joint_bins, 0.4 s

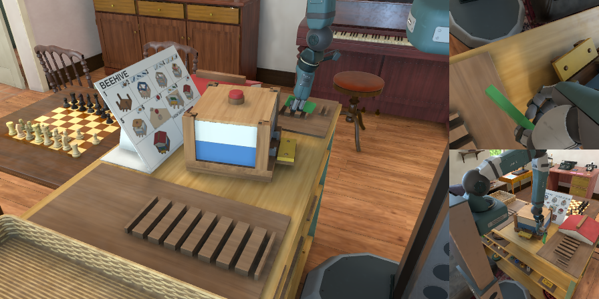R joints 17 65 120 -23 -130, 436 -155 134, 44 -62 -65, -11 68 -73, 5, tips 18 54 118, 23 72 100, 5 75 106. Torso joints 918. Base. Camera 192 964 611, 35 -77 -53, -91 -42 0

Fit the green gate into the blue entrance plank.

121 128 136 117 75 0 128 128 128 128 128 128 128 128 128 128 128 128 128
